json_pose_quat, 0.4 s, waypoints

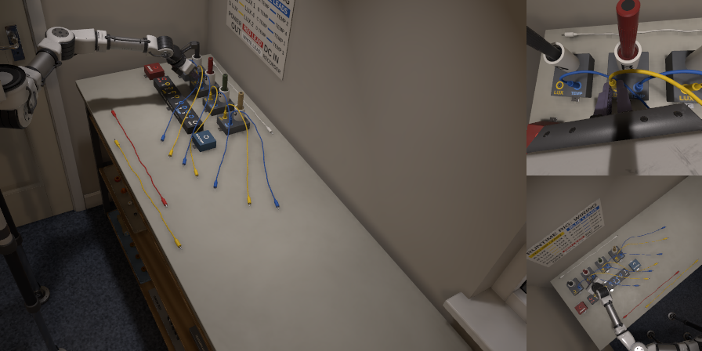R 944 293 922, 62 15 -77, 24 -97 0, 10. Base. Camera 228 -1294 2047, 42 59 -69, 86 -49 10
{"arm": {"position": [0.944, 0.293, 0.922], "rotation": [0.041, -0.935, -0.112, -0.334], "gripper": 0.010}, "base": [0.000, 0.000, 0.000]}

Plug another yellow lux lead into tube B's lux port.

{"arm": {"position": [0.944, 0.293, 0.914], "gripper": 0.000}}
